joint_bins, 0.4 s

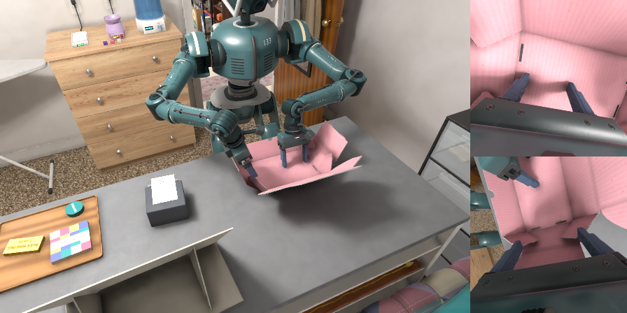R joints 79 33 -70 75 99 -94 -51, 526 -141 104, -14 36 -92, 99 7 -12, 109. L joints 76 23 -85 99 62 -88 79, 487 54 17, 28 2 -96, 7 -100 0, 74. Torso joints 358. Base. Camera 1260 -352 805, -73 17 -66, 25 97 -3

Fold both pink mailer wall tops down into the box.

126 133 128 142 128 126 131 255 128 128 128 128 128 128 128 173 128 128 128 128
